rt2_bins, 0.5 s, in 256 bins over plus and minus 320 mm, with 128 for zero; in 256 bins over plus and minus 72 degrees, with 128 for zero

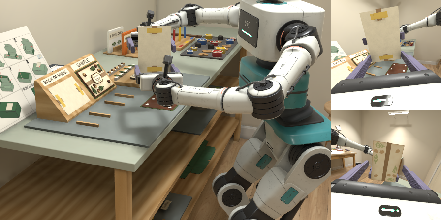R 465 -23 241, 0 100 0, 100 0 0, 128. L 465 12 179, 0 -100 0, -100 0 0, 110. Base. Camera 671 1548 626, -15 -92 -36, -99 15 2

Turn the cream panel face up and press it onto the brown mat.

0 128 134 128 128 128 128 44 128 128 128 128 128 128 44 128 128 128
